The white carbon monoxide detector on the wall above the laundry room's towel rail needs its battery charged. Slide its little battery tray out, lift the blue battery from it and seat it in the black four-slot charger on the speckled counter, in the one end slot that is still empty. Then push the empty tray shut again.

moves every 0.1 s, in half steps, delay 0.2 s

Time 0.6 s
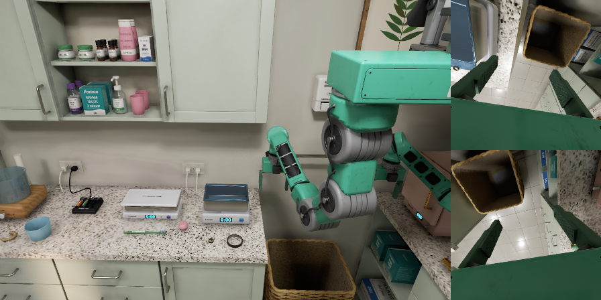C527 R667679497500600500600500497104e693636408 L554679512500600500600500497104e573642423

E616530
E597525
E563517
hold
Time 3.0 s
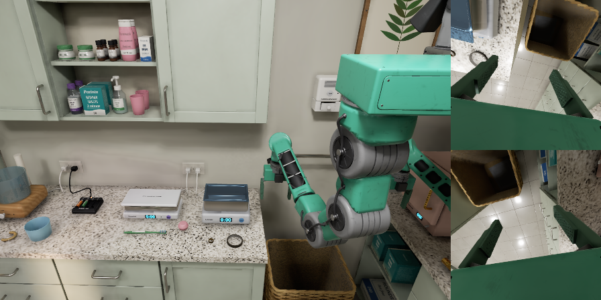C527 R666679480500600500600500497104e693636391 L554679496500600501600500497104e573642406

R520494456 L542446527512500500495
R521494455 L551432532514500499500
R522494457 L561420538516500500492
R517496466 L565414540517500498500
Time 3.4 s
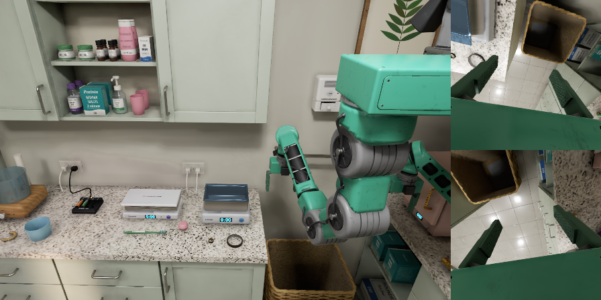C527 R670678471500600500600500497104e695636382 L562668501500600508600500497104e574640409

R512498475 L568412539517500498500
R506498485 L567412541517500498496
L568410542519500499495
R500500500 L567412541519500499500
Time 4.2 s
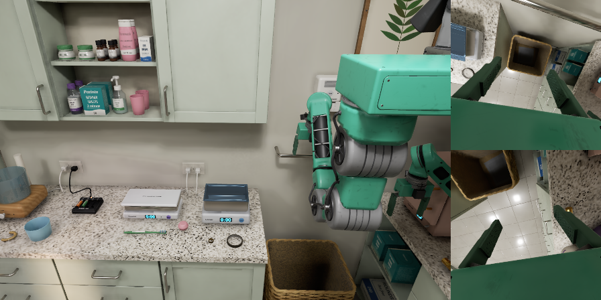C527 R673677466500600500600500497104e696636377 L590632517501595532600500498091e581631423

L568410539519500499497
L567410541519500499500
L567410541519500499500
L565412540517500498500
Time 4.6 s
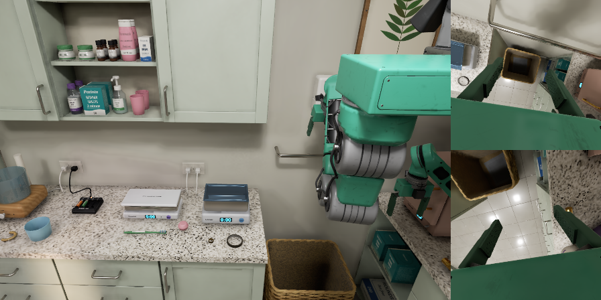C527 R673677466500600500600500497104e696636377 L603613525501589545600500498084e588624432

L562414536517500498496
L556426532514500499500
L545440526512500500500
L532456521509500501500
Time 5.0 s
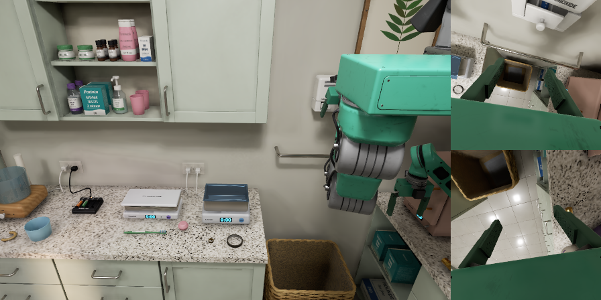C527 R673677466500600500600500497104e696636377 L616596532501584554600500498080e595615440

L523468513507502500500
L512484507
L506494501503500499500
hold
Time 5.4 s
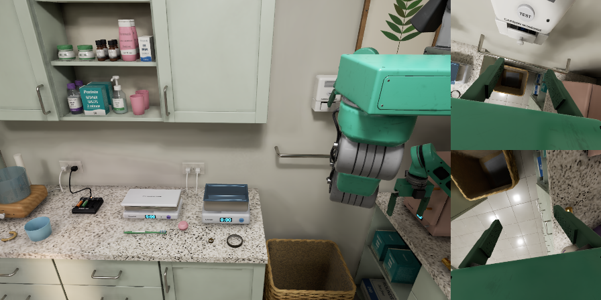C527 R673677466500600500600500497104e696636377 L621589536501581558600500497080e599611443

hold
hold
hold
hold
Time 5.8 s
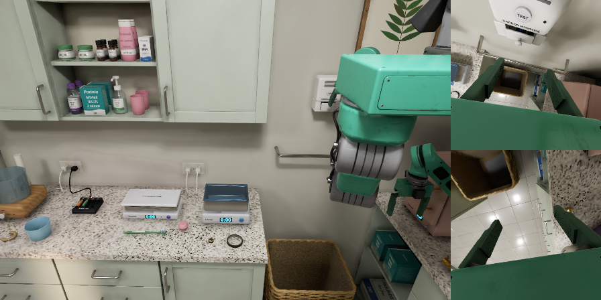C527 R673677466500600500600500497104e696636377 L621589536501581559600500498080e599612443

L494506506500500500492
L491510511500500500478
L487518518
L485522522497500501461
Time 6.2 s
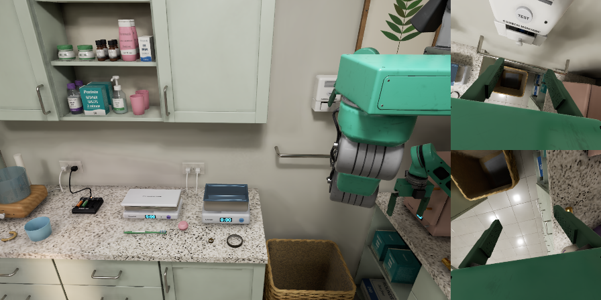C527 R673677466500600500600500497104e696636377 L620590537501581559600500498080e598612443

L482528527497500501500
L481526528500500500460
L484524528500500500467
L488520525
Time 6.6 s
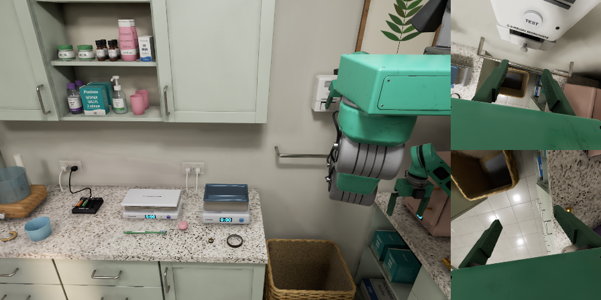C527 R673677466500600500600500497104e696636377 L617596542501582558600500498055e596613444

L493520533
L497520537
L500516537
L499514530
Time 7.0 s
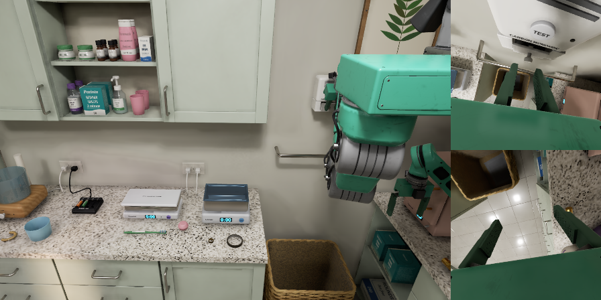C527 R673677466500600500600500497104e696636377 L615600548501582558600500498031e595613446

L499508518
hold
hold
L500500500500500500470
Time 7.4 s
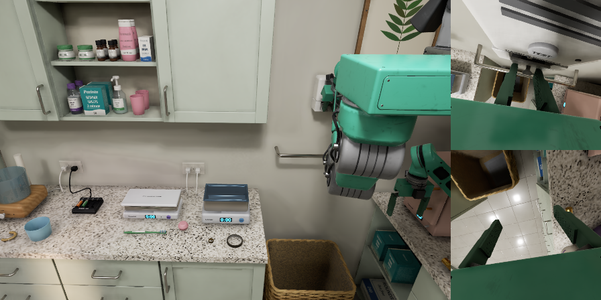C527 R673677466500600500600500497104e696636377 L615602552501582557600500498031e595612448

hold
hold
hold
hold
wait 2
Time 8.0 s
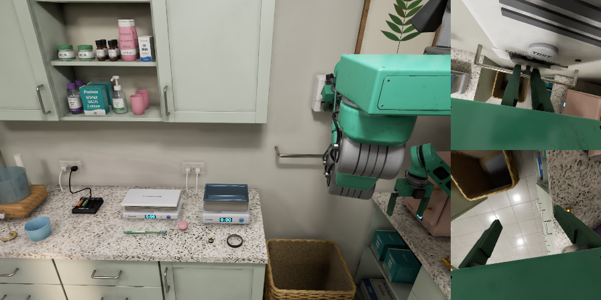C527 R673677466500600500600500497104e696636377 L615602552501582557600500498016e595612448

hold
hold
hold
L498498487
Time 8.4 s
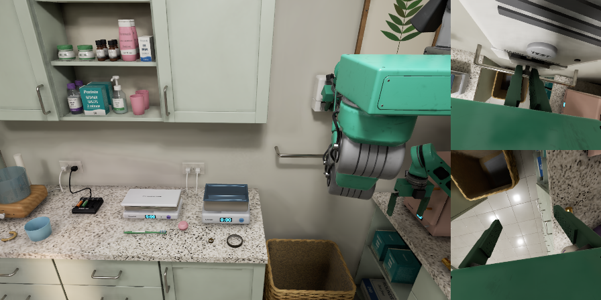C527 R673677466500600500600500497104e696636377 L615602552501582557600500498014e595612448

L498498476
L497498461
L496498454
L498498448500500500500
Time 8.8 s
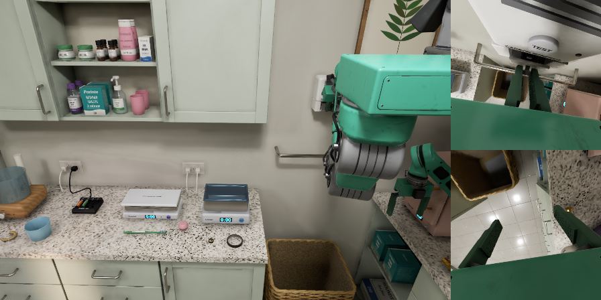C527 R673677466500600500600500497104e696636377 L615602549501582557600500498014e595614446

L497498445
L497498450
L497498457
L498498467
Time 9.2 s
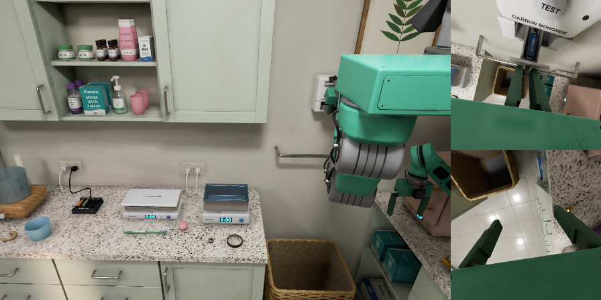C527 R673677466500600500600500497104e696636377 L615602539501582557600500498014e594619440

L498498476500500500513
hold
L499498495
hold
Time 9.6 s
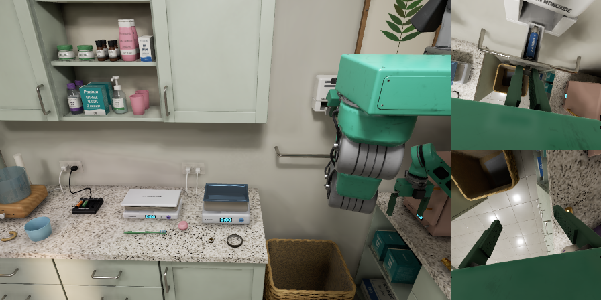C527 R673677466500600500600500497104e696636377 L615602534501582557600500498014e594621438

hold
hold
L500500500
hold
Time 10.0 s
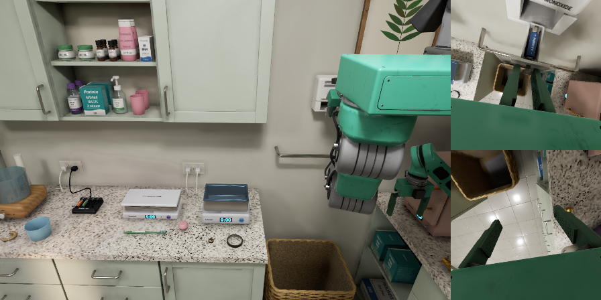C527 R673677466500600500600500497104e696636377 L615602533501582557600500498027e594621438

hold
L499492497498504503506
L500484496497510505516
L501474491495514509500
L501470491493518512528
L501468494491524516500
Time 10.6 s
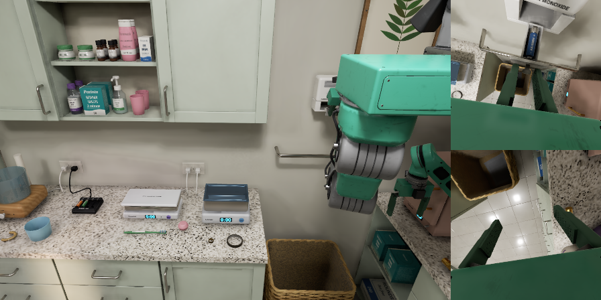C527 R673677466500600500600500497104e696636377 L615599533502583556600503493028e595618439

L501474498490528517525
L499484502493532517500
L499492502493534517515
Re500502500 L501496503493534517500e495470497
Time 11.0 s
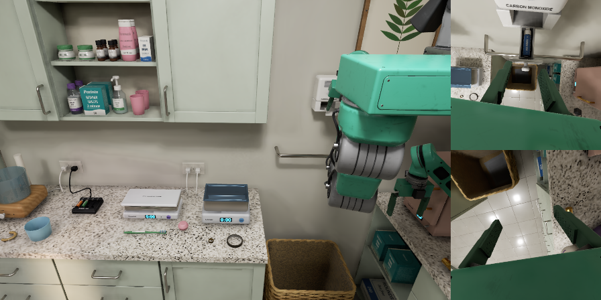C527 R673677466500600500600500497104e696636377 L615594532501586551596513476060e595611441

L502496504493534517511
L501498505493534517500
L500500507495534518511
L500498507496534516500
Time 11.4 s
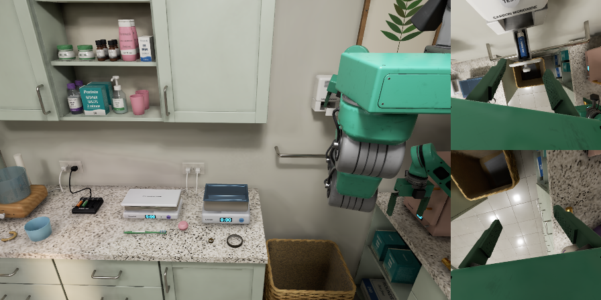C527 R673677466500600500600500497104e696636377 L615593532503589546585522453078e594605441

L499498506494534515511
L499500506493532517500
L499500506495534518511
L500502504495534518500
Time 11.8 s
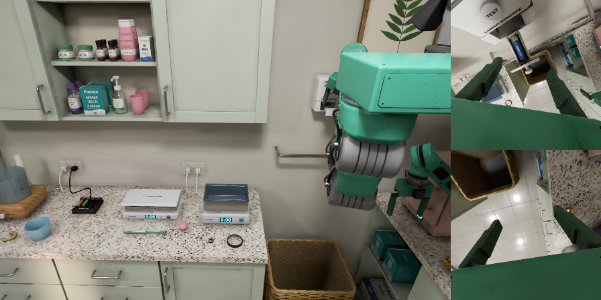C527 R673677466500600500600500497104e696636377 L615593534503591541568528433094e594600443

L500502504494534515506
L500502504494534515500
L499502506495534513500
L500504504495534513500
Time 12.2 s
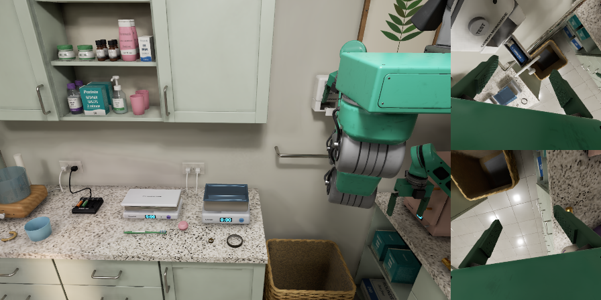C527 R673677466500600500600500497104e696636377 L615593535501593536547531417104e594596443

L500506504495534513500
L500506504496534511500
L500508504496534511500
L501508503497528510500
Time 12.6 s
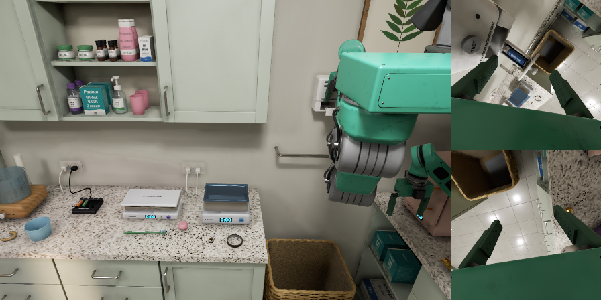C527 R673677466500600500600500497104e696636377 L615594536501595532522531408104e594593444

L502506501498522508500
L500504500497518505500
L500502500497512505500
L500502500498506503500
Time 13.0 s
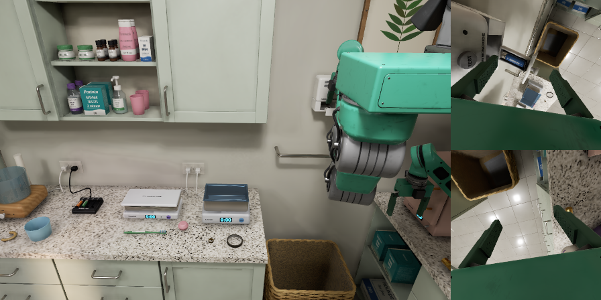C527 R673677466500600500600500497104e696636377 L615595536501595530502530405104e593591444

hold
hold
hold
hold
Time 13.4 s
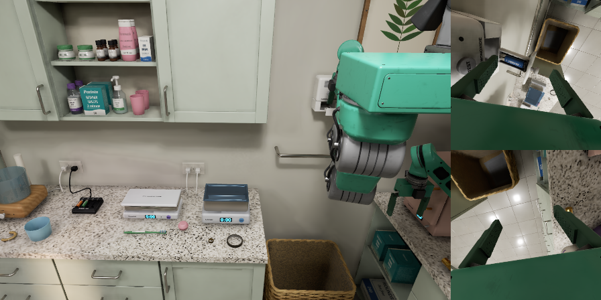C527 R673677466500600500600500497104e696636377 L615596536500596529498529404104e594590444

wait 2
L500508507501500498500
L499514513
L498518515
L500514512
L501514505
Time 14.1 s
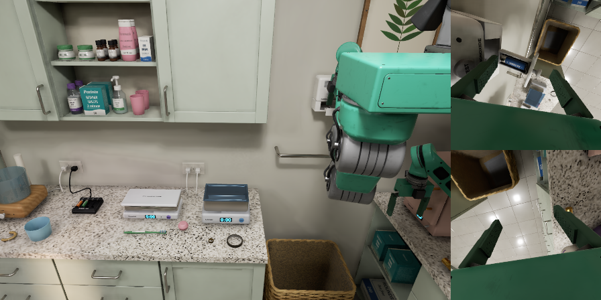C527 R673677466500600500600500497104e696636377 L615598538501596529498529404104e593592445

L500512500
L500508496
L500502493
L501500491
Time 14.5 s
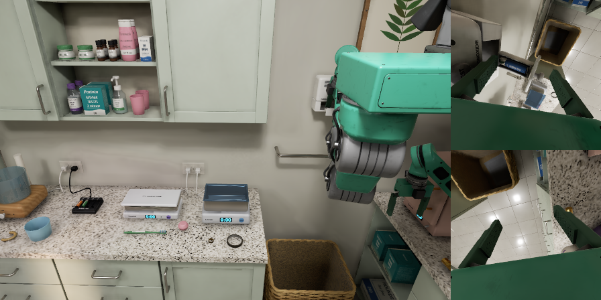C527 R673677466500600500600500497104e696636377 L615600539501596529498529404104e593594445

L502498489
L501496491
L500492493
L500492493
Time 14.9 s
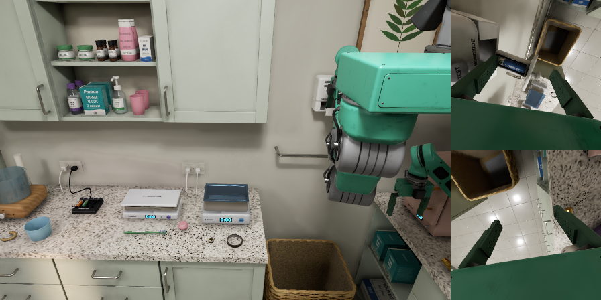C527 R673677466500600500600500497104e696636377 L615600537501595530498530405104e593594444

L501492494
L502494497
L501496498
L501498503
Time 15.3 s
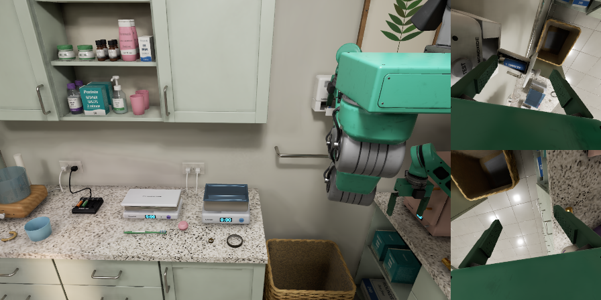C527 R673677466500600500600500497104e696636377 L615598537501595530498530405104e593593444

L501500505
L501500505
L500496504
hold
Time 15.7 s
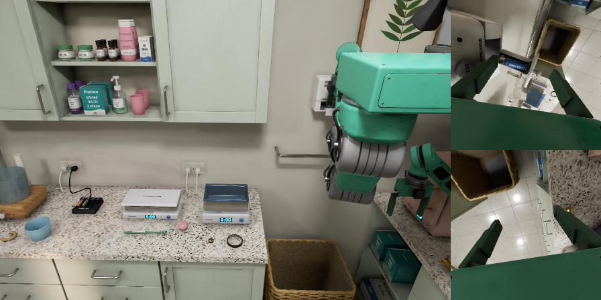C527 R673677466500600500600500497104e696636377 L615597538501596529498530404104e594592445

hold
hold
hold
L501488498
L500478496500498500496
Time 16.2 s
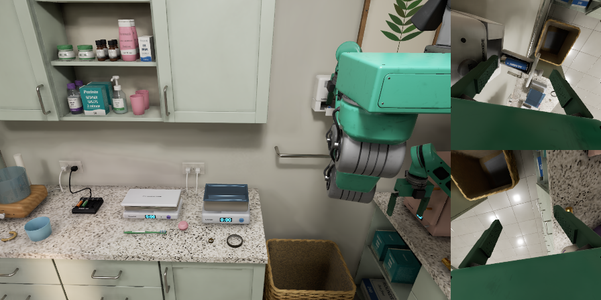C527 R673677466500600500600500497104e696636377 L615597538501596529498529404104e593591445

L499478497501492498500
L500488500500486496489
L500494500498478492500
L500494500498470492480
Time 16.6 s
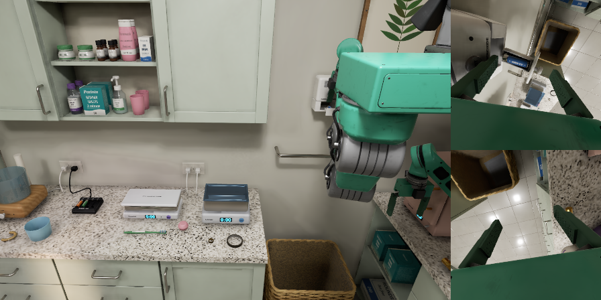C527 R673677466500600500600500497104e696636377 L615594538501596530501530404104e594589446

L499492502498466492500
L501492503497464489485
L501490503497462489500
L501492503497462489488
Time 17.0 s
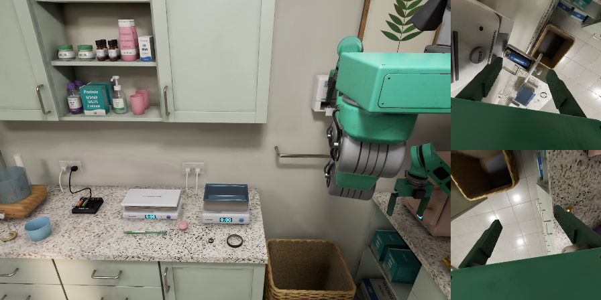C527 R673677466500600500600500497104e696636377 L615592538500596528523527407083e594588447

L501494503499462490500
L500494504497462489487
L500494504497462489500
L499496506497462489489
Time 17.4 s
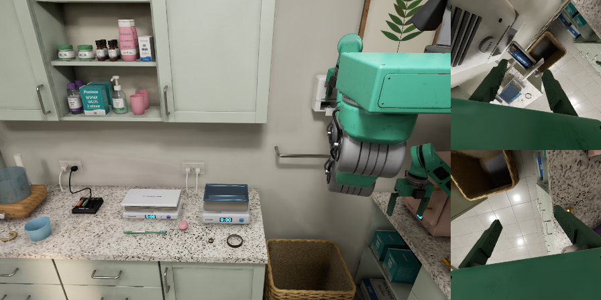C527 R673677466500600500600500497104e696636377 L615591538500596527549523416066e594586449

L499500506499462490500
L500500507499462490493
L500500507499462490500
L499504509498462492494
